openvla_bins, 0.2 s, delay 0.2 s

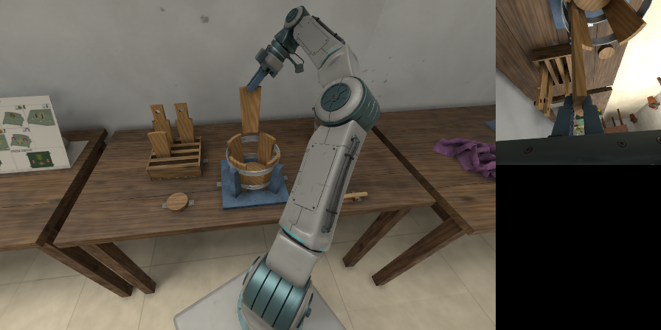R 8 -259 694, -63 65 42, 12 62 -78, 11. Base. Camera 677, 0 -70 -71

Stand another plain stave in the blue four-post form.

128 140 138 128 128 128 0 128 128 128
